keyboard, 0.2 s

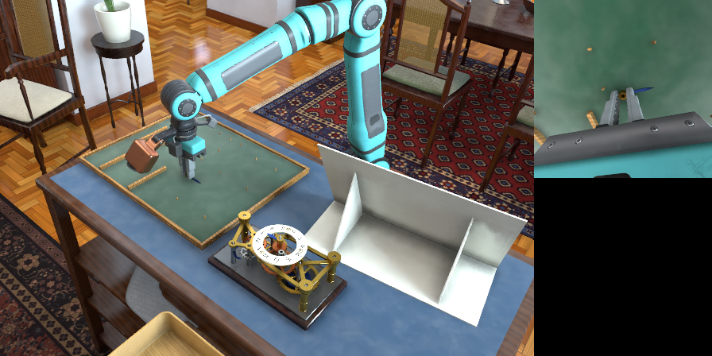R -195 796 1048, 0 100 -1, 77 -1 -64, 14. Base. Camera 820, 2 61 79, 100 -3 0

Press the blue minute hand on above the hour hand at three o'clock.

> r4 x14
